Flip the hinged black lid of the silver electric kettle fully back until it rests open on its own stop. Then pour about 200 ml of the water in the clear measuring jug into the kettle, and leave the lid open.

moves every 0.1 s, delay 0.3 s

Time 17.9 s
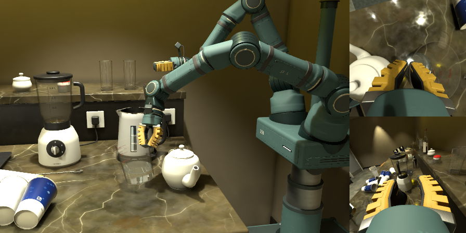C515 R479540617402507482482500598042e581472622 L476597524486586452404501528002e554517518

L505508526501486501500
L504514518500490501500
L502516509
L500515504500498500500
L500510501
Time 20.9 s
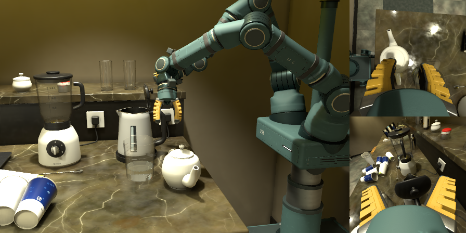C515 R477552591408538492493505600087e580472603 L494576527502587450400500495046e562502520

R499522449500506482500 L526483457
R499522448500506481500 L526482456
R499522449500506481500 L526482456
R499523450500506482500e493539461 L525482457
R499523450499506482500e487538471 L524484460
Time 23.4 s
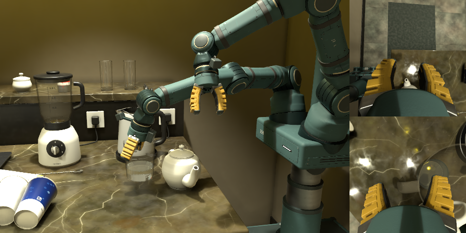C515 R461606521467594509525500597077e552545555 L523556475502587450400500495046e598478492

hold
R500502500500501500460
R500502500500501500460
R500501500500500500460
hold
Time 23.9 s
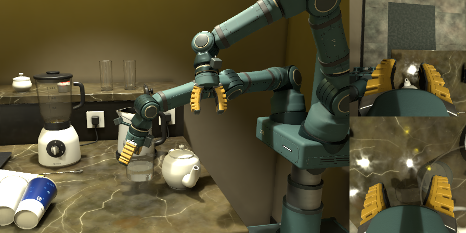C515 R460610521467594509525500597077e549551558 L523556475502587450400500495046e598478492

R500501499500500501460
R500501499500500500460
R500501500500500500490
R500501500500500500490
R500501500500500500490
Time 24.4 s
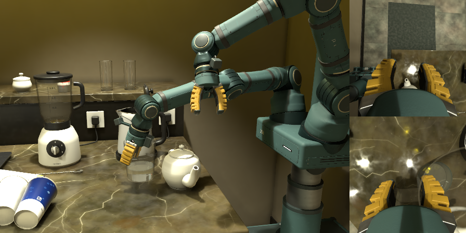C515 R460610521467594509526500597048e549551558 L523556475502587450400500495046e598478492

hold
hold
hold
hold
R500488500
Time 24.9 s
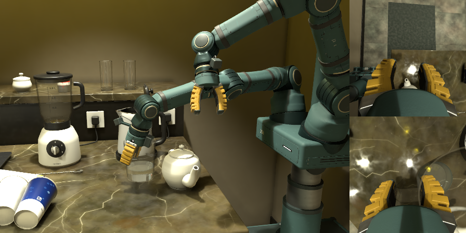C515 R460610521467594509526500597048e549551558 L523556475502587450400500495046e598478492

R500474501500498500500
R499457503500492501500
R501451507501487500500
R500449511500483500500e510455501
R499454515499482499500
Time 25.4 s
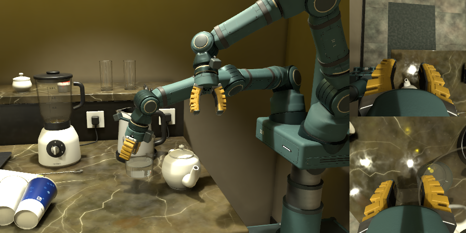C515 R459604522467594507523501597048e550547557 L522556475503587450400500495046e598478492

R498461520493485499500
R498467522488489498500
R497472524484492498500
R496476524484493497500
R496479523485494497500
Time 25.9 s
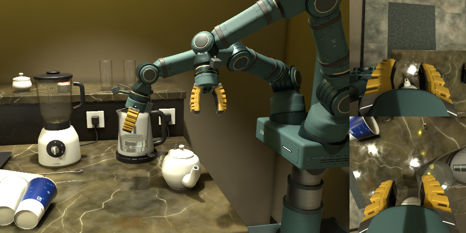C515 R459581529467594490496509600048e554524560 L523556475503587450400500495046e598479492

R496481521486495498500
R497483517488496499500
R499487513491497499500
R500491507495498499500
R500496503
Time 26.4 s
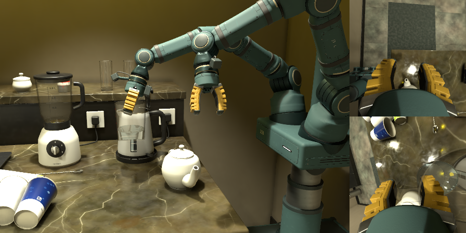C515 R457571540472587460486538592048e551508578 L523556475503587450400500495046e598479492

hold
R500499500
R501498501500500500500
R500493505496500499500
R498486511491500498500
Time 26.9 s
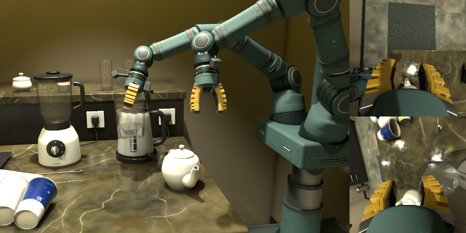C515 R457568543474584453484544588048e549506584 L523556475503587450400500495046e598479492

R497481517487500497500
R497479519485500497500
R496479519484500497500
R496479519484500497500
R496481520485500497500e494500524
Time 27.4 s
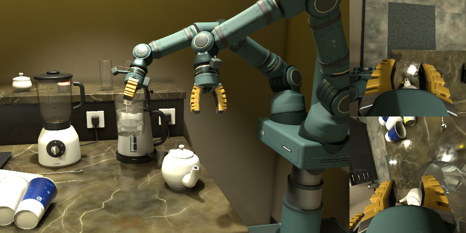C515 R456563547476577441485557581048e548504591 L523556475503587450400500495046e598479492

R496483521484500496500e494502524
R497483521483500496500e493504525
R496483520482500496500e494505525
R498487514487500498500e495504517
R499493506493500499500e497503508
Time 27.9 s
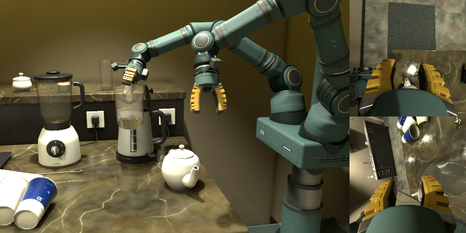C515 R454554557480558421489579560048e545503605 L523556475502587450400500495046e598479492

R500495503496500499500e498502505
R500496503496500499500e498502504
R499496505496500499500
R500496505496500499500
R500496504496500499500
